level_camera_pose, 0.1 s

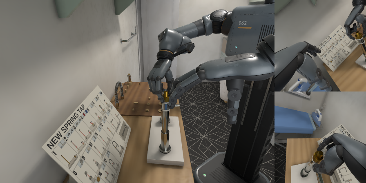R 87 282 549, 16 97 -16, -72 1 -69, 26, tips 17 17 123, 26 75 125, 6 44 75, -13 40 66. L 127 183 299, -24 97 10, 89 26 -38, 96, tips 17 13 122, 29 -106 123, 6 -107 125, -18 -107 121. Base. Camera 570, -3 42 91, 100 6 0
R522570387516597484428501431026t500500500i500500500m500500500r500500500 L532546325476597510589526462096t500500500i500500500m500500500r500500500 B500500500

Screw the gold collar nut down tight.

R521570386522597492460501408026
